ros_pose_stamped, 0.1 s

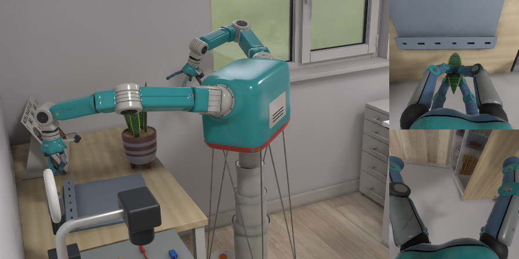R 418 -195 256, 35 9 -93, 89 27 37, 126, tips 0 -94 107, 94 0 109, 0 95 109, -95 0 109. L 470 652 176, -1 -1 -100, -100 2 1, 3, tips 0 10 121, 10 0 121, 0 -6 123, -6 0 123. Base. Camera -779 1820 920, 47 -81 -35, -88 -48 -5
right_pose: {position: {x: 0.4181, y: -0.1949, z: 0.2561}, orientation: {x: 0.586, y: 0.788, z: 0.145, w: 0.117}}
right_gripper: {position: 0.1261}
right_thumb: {thumb_x: 0.0000, thumb_y: -0.0944, thumb_z: 0.1075}
right_index: {index_x: 0.0940, index_y: 0.0000, index_z: 0.1094}
right_middle: {middle_x: 0.0000, middle_y: 0.0954, middle_z: 0.1087}
right_ring: {ring_x: -0.0954, ring_y: 0.0000, ring_z: 0.1087}
left_pose: {position: {x: 0.4700, y: 0.6519, z: 0.1761}, orientation: {x: 0.701, y: -0.713, z: -0.001, w: 0.009}}
left_gripper: {position: 0.0025}
left_thumb: {thumb_x: 0.0000, thumb_y: 0.0103, thumb_z: 0.1209}
left_index: {index_x: 0.0096, index_y: 0.0000, index_z: 0.1214}
left_middle: {middle_x: 0.0000, middle_y: -0.0056, middle_z: 0.1232}
left_ring: {ring_x: -0.0060, ring_y: 0.0000, ring_z: 0.1227}
base: {forward: 0.0000, left: 0.0000, turn_left: 0.000}

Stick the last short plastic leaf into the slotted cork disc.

right_pose: {position: {x: 0.4180, y: -0.1950, z: 0.2561}, orientation: {x: 0.586, y: 0.788, z: 0.145, w: 0.117}}
right_thumb: {thumb_x: 0.0000, thumb_y: -0.0949, thumb_z: 0.1076}
right_index: {index_x: 0.0954, index_y: 0.0000, index_z: 0.1084}
right_middle: {middle_x: 0.0000, middle_y: 0.0949, middle_z: 0.1088}
right_ring: {ring_x: -0.0949, ring_y: 0.0000, ring_z: 0.1083}
left_pose: {position: {x: 0.4666, y: 0.6427, z: 0.1966}, orientation: {x: 0.679, y: -0.734, z: -0.001, w: 0.005}}
left_gripper: {position: 0.0000}
left_thumb: {thumb_x: 0.0000, thumb_y: -0.0006, thumb_z: 0.1150}
left_index: {index_x: -0.0094, index_y: -0.0010, index_z: 0.1084}
left_middle: {middle_x: 0.0000, middle_y: 0.0184, middle_z: 0.1052}
left_ring: {ring_x: 0.0180, ring_y: 0.0000, ring_z: 0.1057}
base: {forward: 0.0002, left: 0.0000, turn_left: 0.000}
